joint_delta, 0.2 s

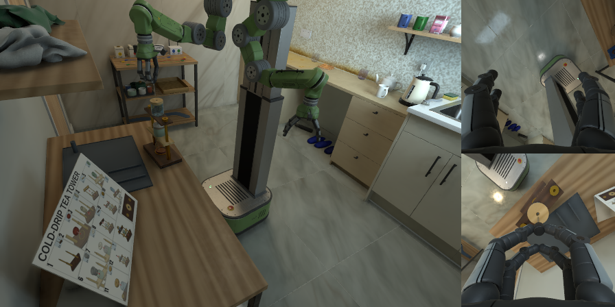R joints -19 10 84 21 116 153 92, 542 -37 410, 0 0 -100, 73 68 0, 12, tips 19 -12 147, 18 16 147, -18 7 144, -18 -4 144. L joints 96 -54 77 82 49 -133 86, 54 464 237, 0 0 -100, 67 -74 0, 126, tips 18 74 147, 18 -74 147, -18 -74 147, -18 74 147. Torso joints 848. Base. Camera 926 1041 791, -52 -64 -57, -80 59 7

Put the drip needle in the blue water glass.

R497480506517503496505488t500513494i500482492m500491496r500509496
